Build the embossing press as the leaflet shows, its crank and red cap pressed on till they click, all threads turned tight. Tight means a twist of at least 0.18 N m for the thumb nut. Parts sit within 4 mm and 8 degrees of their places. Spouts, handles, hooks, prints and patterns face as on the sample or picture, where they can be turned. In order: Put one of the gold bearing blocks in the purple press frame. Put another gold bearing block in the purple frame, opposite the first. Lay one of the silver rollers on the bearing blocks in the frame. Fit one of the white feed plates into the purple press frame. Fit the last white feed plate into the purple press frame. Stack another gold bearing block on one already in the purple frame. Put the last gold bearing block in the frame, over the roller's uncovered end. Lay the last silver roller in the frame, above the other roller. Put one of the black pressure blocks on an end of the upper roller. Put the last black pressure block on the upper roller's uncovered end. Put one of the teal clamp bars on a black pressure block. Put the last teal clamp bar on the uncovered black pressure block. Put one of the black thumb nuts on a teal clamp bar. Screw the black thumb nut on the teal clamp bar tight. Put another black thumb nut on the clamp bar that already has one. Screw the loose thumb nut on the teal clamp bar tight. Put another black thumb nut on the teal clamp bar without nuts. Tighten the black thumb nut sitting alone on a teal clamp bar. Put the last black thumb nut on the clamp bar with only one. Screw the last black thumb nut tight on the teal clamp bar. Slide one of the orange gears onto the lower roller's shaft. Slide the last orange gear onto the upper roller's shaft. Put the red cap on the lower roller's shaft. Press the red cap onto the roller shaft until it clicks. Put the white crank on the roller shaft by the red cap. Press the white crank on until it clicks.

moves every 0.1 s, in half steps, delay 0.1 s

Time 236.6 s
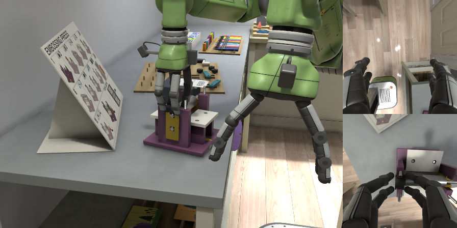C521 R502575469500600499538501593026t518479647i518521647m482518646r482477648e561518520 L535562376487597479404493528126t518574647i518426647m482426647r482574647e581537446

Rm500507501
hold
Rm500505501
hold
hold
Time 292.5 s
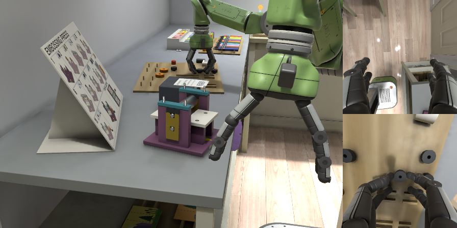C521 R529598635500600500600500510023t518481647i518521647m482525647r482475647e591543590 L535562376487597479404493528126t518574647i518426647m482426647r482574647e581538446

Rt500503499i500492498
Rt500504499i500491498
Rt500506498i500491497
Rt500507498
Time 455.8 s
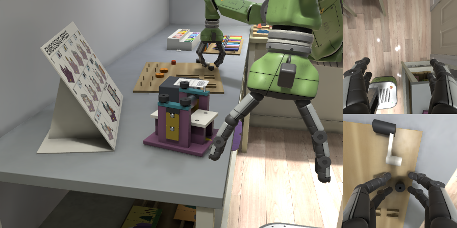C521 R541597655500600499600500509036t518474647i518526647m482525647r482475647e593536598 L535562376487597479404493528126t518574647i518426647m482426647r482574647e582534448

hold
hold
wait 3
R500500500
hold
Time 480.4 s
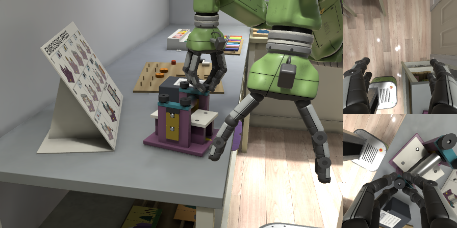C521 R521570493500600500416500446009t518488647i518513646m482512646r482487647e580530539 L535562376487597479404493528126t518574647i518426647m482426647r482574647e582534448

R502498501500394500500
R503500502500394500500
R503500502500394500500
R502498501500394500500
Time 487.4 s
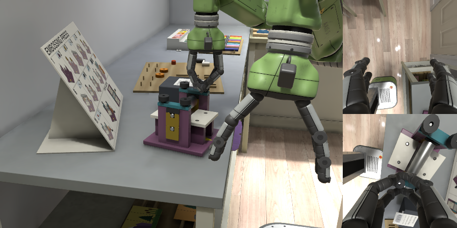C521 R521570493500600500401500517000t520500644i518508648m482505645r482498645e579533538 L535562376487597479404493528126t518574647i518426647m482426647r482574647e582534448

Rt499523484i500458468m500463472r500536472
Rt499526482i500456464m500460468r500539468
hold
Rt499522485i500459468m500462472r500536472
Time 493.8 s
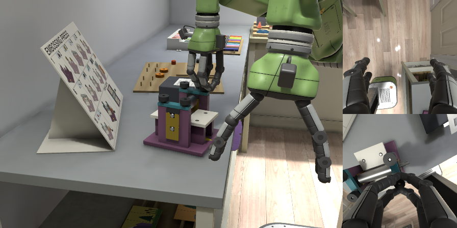C521 R522570493500600500582500558000t519497646i518503645m482504646r482496645e582521540 L535562376487597479404493528126t518574647i518426647m482426647r482574647e582534448

R502498501500606500500t500529479i500460467m500460467r500538469
R502498501500606500500i500461468r500535471
R501498503500606500500m500459467
R501498503500606500500t499530479r500535472
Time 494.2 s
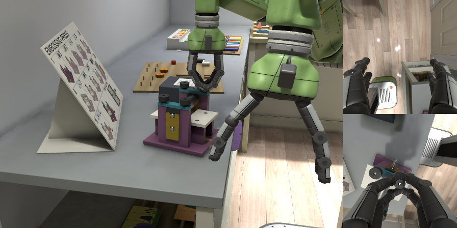C521 R522570493500600500598500482000t520496646i518503645m482505646r482499643e581526539 L535562376487597479404493528126t518574647i518426647m482426647r482574647e582534448

R501498503500606500500
R501498503500606500500m500458466
R502500504500606500500t499529481i500464472m500460469r500532476e495512497
R503500502500604500500t499529481i500464473m500460470e497500498
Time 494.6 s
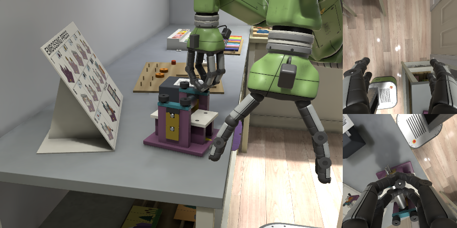C521 R521570493500600500548500412000t520495647i518503645m482507647r482499643e580530538 L535562376487597479404493528126t518574647i518426647m482426647r482574647e582534448

R502498504500606500500t499531478i500461469m500456465r500534473e498496499
R503498502500606500500t499527482i500467476m500461472r500530479e497498498
R502498504500606500500t499531479i500465472m500458468r500532475e498500499
R502498504500606500500t499533477i500463470m500456465r500533473e498500499
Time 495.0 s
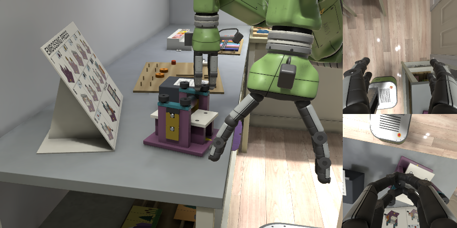C521 R521570493501600500480500402000t520494647i518501644m482507647r482500643e580529539 L535562376487597479404493528126t518574647i518426647m482426647r482574647e582534448

R503498502500606500500e498500499
R502498501500606500500e499502497
R502498501500606500500e498502499
R502498501500606500500m500455463
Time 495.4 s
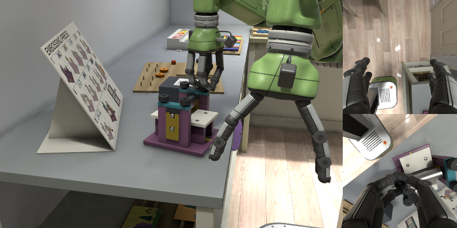C521 R522570493501600500416500445000t520493648i518500644m482508648r482501642e579530539 L535562376487597479404493528126t518574647i518426647m482426647r482574647e582534448

R503498502500606500500
R503500502500606500500
R503500502500582500500
R503500502502540501500
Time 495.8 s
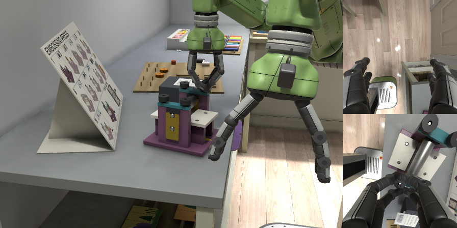C521 R522570493501600500401501514000t520493648i518500644m482508648r482501642e578534538 L535562376487597479404493528126t518574647i518426647m482426647r482574647e582534448

hold
R503500502499502502500
hold
hold
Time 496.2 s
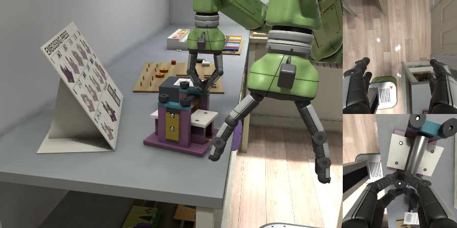C521 R522570493500600500402500519000t520493648i518500644m482508648r482501642e579534538 L535562376487597479404493528126t518574647i518426647m482426647r482574647e582534448

hold
Rt499530479i500469475m500460469r500528478
Rt499511491i500489491m500480486r500508493
Rt499489497i500517501m500509497r500482502
R502498501t499480500i500528504m500519500r500472505
Rt499482501i500529505m500519501r500473506
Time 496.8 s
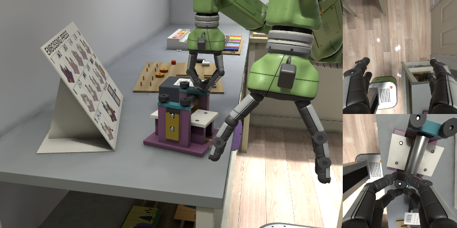C521 R521570493500600500402500519010t519483645i518509643m482514645r482490643e579535538 L535562376487597479404493528126t518574647i518426647m482426647r482574647e582534448

Rt500489502i500523504m500513502r500479504
Rt500498500i500507500r500493500
Ri500500501m500501500r500499500
R503498502500476500500i500497500e502486501 Le498502499
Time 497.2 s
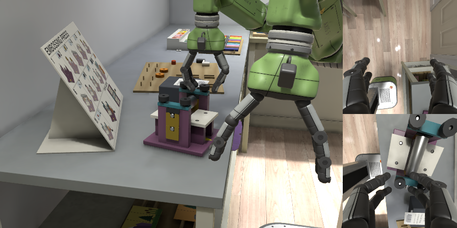C521 R521570493500600500402500519041t519473647i518529647m482527647r482472646e579534538 L535562376487597479404493528126t518574647i518426647m482426647r482574647e582534448

R503498502500434500500t500501500m500499500r500502500
R503500502500404500500i500498500
R502502501500396500500
R502498501500394500500r500501500
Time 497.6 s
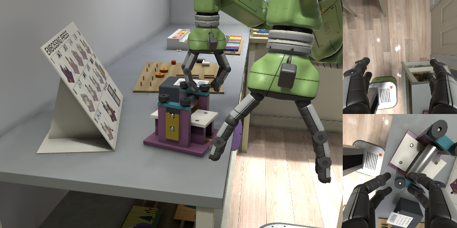C521 R522570493500600500406500467037t519474647i518527647m482526647r482474646e580530538 L535562376487597479404493528126t518574647i518426647m482426647r482574647e582535448

R501498503500394500500t500501500i500499500r500501500
R502498501500396500500
R503498502500396500500
R503498502500394500500
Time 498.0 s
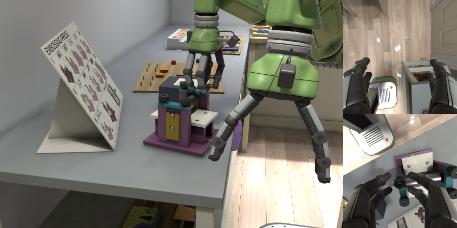C521 R521570493500600500467500406035t519475647i518526647m482526647r482474646e580526539 L535562376487597479404493528126t518574647i518426647m482426647r482574647e582534448

R503498502500394500500
R502498501500396500500
R502500501500394500500
R502498501500394500500
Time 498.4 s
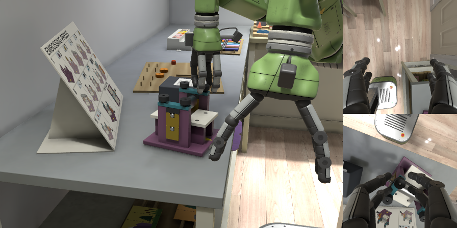C521 R521570493500600500536500407035t519475647i518526647m482526647r482474646e581523540 L535562376487597479404493528126t518574647i518426647m482426647r482574647e582534448

R503498502500396500500e500500500
R502500501500394500500
R502498501500394500500e498500499
R502496501500394500500e498504499 Le500492500
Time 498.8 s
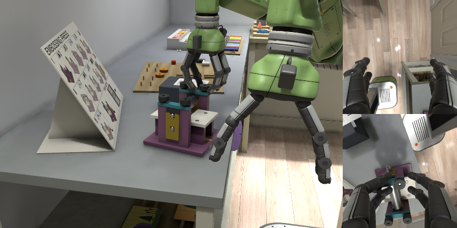C521 R521570493500600500592500461035t519475647i518526647m482526647r482475646e581522540 L535562376487597479404493528126t518574647i518426647m482426647r482574647e582535447

R503500502500394500500
R503498502499394502500e502498501
R503498502500394500500e502502501
R502498501500394500500e498500499
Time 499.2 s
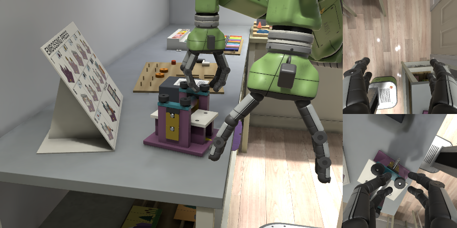C521 R522570493500600500592500539035t519475647i518526647m482526647r482475646e581522540 L535562376487597479404493528126t518574647i518426647m482426647r482574647e582534448

R502498501500396500500e498504499 Le498498499
R503500502500396500500
R503500502500394500500
R503498502500418500500
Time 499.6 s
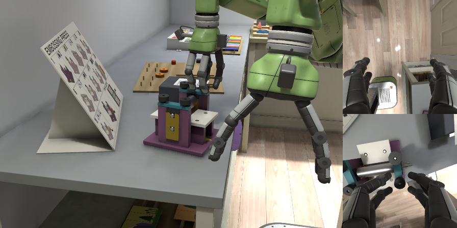C521 R522570493500600500537500593035t519475647i518526647m482526647r482475646e582521540 L535562376487597479404493528126t518574647i518426647m482426647r482574647e582534448

R509498501500460500500
R514500499
R519500500
R519500500
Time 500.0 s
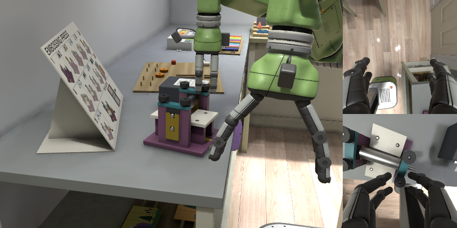C521 R523570493500600500510500600035t519475647i518526647m482526647r482475646e583520540 L535562376487597479404493528126t518574647i518426647m482426647r482574647e582534448

R516500500
R511502502
R506498501
hold
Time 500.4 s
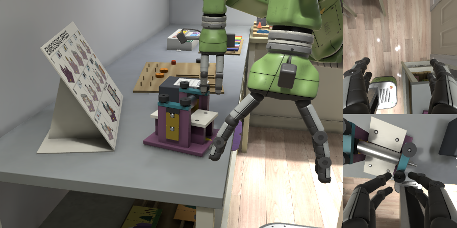C521 R526571492500600500510500599035t519475647i518526647m482526647r482475646e585521541 L535562376487597479404493528126t518574647i518426647m482426647r482574647e582534448

hold
hold
Rt500505500i500494500m500494500r500504501
R502500501
Rt500505500i500494500m500494500r500505500
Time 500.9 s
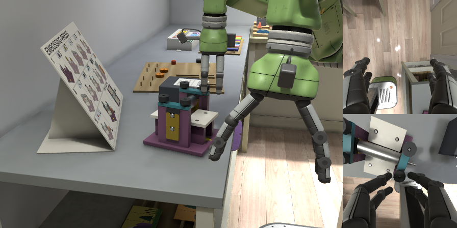C521 R526571492500600500510500599026t519479647i518521647m482521647r482478647e585521541 L535562376487597479404493528126t518574647i518426647m482426647r482574647e582534448

Rt500505500i500494500m500494500r500506500
Rt500505500i500497500m500494500r500506500
Rt500500499i500499500m500494500r500506500
Rt500500499i500499499m500494499r500506499
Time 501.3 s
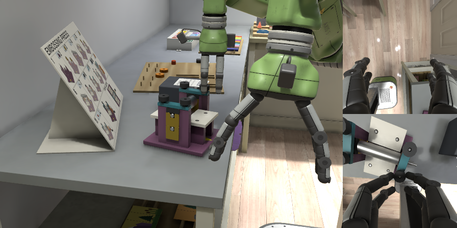C521 R526571492500600500510500599023t519481647i518520648m482515647r482484647e585521541 L535562376487597479404493528126t518574647i518426647m482426647r482574647e582534448

Rm500494499r500506499
Rm500494500r500506500
Rm500495500r500505500
Rm500495500r500505500
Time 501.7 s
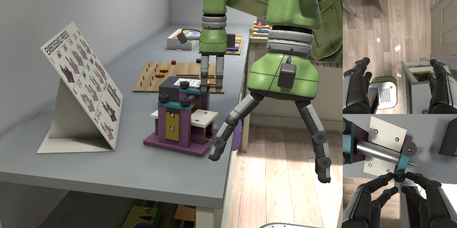C521 R526571492500600500510500599024t519480647i518520647m482508647r482491647e585521541 L535562376487597479404493528126t518574647i518426647m482426647r482574647e582534448

Rm500495500r500505500
Rt500506499i500490497m500492497r500508497
Rt500518493i500473488m500476486r500524486
Rt500529485i500459475m500463471r500537472
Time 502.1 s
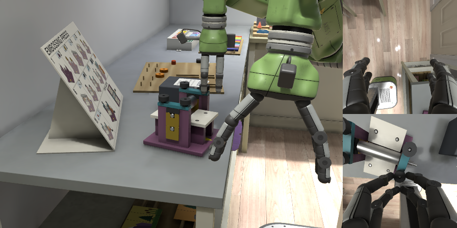C521 R526571492500600500510500599021t519482647i518519647m482505646r482494646e585521541 L535562376487597479404493528126t518574647i518426647m482426647r482574647e582534448

Rt500532482i500456471m500460467r500540468
Rt500532482i500456471m500460467r500540468
Ri500456472m500460468
hold
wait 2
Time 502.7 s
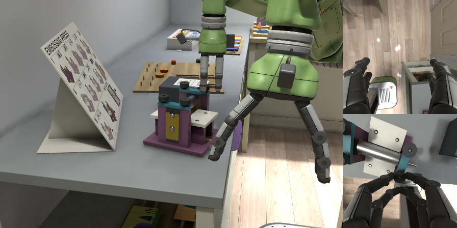C521 R526571492500600500510500599018t519483646i518517646m482504645r482495645e585521541 L535562376487597479404493528126t518574647i518426647m482426647r482574647e582534448

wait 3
R504496500500510500500e497512498 Le498498499
R504496498500524500500e496514495 Le498496499
R505496496499534502500
R502496497499536502500
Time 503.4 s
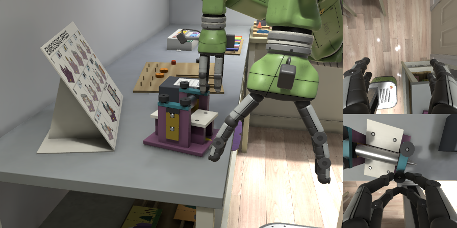C521 R526571492500600500525500597019t519483646i518517646m482504645r482495645e584523540 L535562376487597479404493528126t518574647i518426647m482426647r482574647e582534448

R500496496500536500500
R500496496500538500500
R500496496500538500500
R500496496500538500500
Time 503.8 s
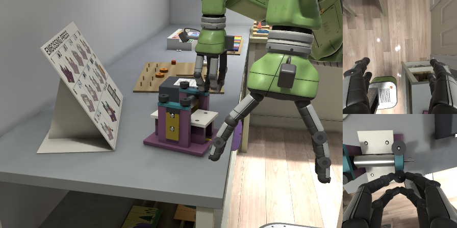C521 R525571490500600500550499587018t518483646i518517646m482504645r482495645e583525539 L535562376487597479404493528126t518574647i518426647m482426647r482574647e582534448

R499496497499538502500
R499496497499536502500
R501496498500528500500
R500496500500516500500
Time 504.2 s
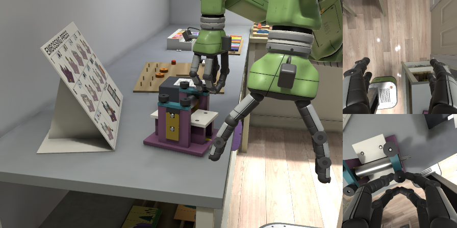C521 R525571490500600500569500572018t517483646i518517646m482504645r482495645e582526538 L535562376487597479404493528126t518574647i518426647m482426647r482574647e582534448

R502498501
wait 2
Rt501517493i500475489m500477487r500523487
Rt500499500i500499500m500499500r500501500
Ri500501500m500501500r500499500
